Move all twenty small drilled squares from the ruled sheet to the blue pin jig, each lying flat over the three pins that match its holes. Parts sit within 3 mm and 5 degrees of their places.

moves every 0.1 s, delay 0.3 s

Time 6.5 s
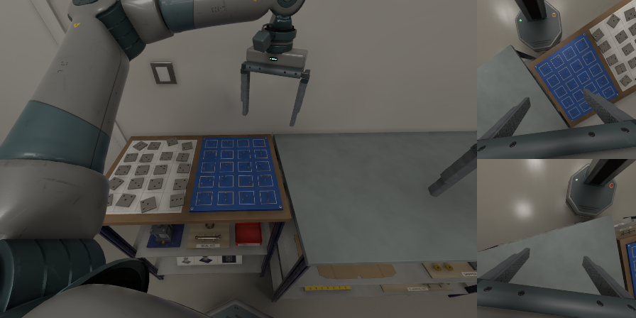C545 R635584282500600500414500551128e641489202 L541570356500600500414500551128e457515361 E531544

hold
hold
hold
hold
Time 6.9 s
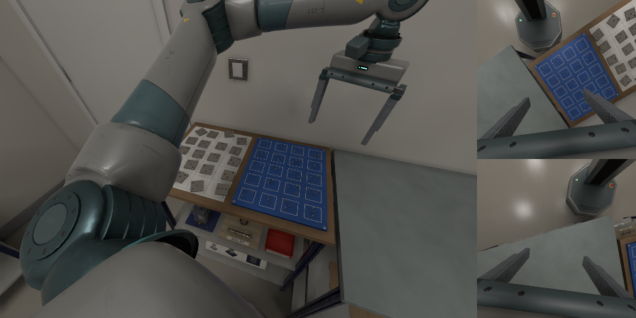C545 R644585252500600500427500569128e632489172 L568570345500600500427500569128e486515368 E543544

hold
L492505502500498500460
L485511504500497500460
L473521508500495500460
L464528511500493500466
L456534514500492500500
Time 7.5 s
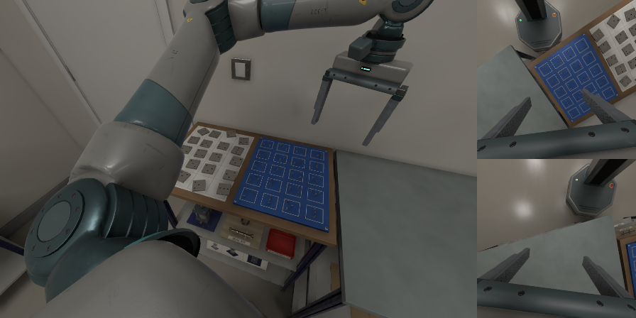C545 R644585252500600500427500569128e632489172 L566572345500600500426500568092e485516369 E544544

L452538515500492500500
L450540516500492500500e451523511
L450541515500492500500
L450541515500492500500
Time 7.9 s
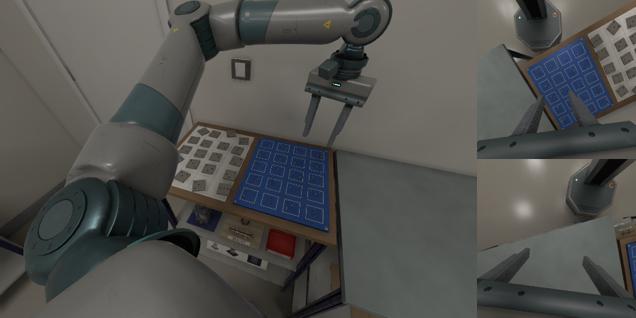C545 R644585252500600500427500569128e632489172 L554583350500600500421500561058e472523374 E544544

L450541515500492500500
L450540515499492500500
L449541515499492500500
L450540515500491500500
